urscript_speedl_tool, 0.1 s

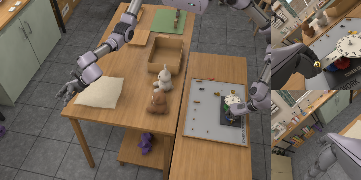R -421 951 809, -55 49 -67, -54 40 74, 96, tips 15 -12 123, 26 105 124, 5 106 125, -16 106 122, -40 102 103. L 475 1215 865, -3 100 1, 97 3 -25, 16, tips 17 -31 124, 22 -63 125, 5 -61 125, -12 -42 56, -28 -40 51. Base. Camera 1305, -5 74 67, 100 6 0

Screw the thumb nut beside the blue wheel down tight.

speedl(in_tool([0.000, 0.000, 0.000, 0.00, 0.00, 0.00]), a=5) # right
rq_move(0) # right
set_thumb([0.000, 0.000, 0.000]) # right
set_index([0.000, 0.000, 0.000]) # right
set_middle([0.000, 0.000, 0.000]) # right
set_ring([0.000, 0.000, 0.000]) # right
set_little([0.000, 0.000, 0.000]) # right
speedl(in_tool([0.000, 0.005, 0.009, 0.02, 0.01, 0.85]), a=5) # left
rq_move(251) # left
set_thumb([0.000, 0.000, 0.000]) # left
set_index([0.000, 0.000, 0.000]) # left
set_middle([0.000, 0.000, 0.000]) # left
set_ring([0.000, 0.000, 0.000]) # left
set_little([0.000, 0.000, 0.000]) # left
set_base([0.000, 0.000, 0.00])
